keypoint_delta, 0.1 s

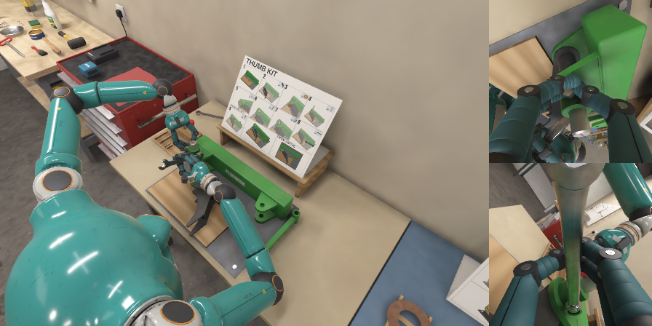R -234 732 657, -74 1 67, 32 -88 35, 0, tips 0 -2 143, 12 -1 145, -12 0 145. L -215 772 760, 30 91 -29, 89 -16 43, 0, tips 0 11 144, 12 5 140, -12 -14 147. Base. Camera 900, 0 75 66, 100 0 0

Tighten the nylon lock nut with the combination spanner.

R510481510499498499504503504t500520486i500483490m500483490 L499500499499500501499500501t500477487i500506496m500524489 B500500500
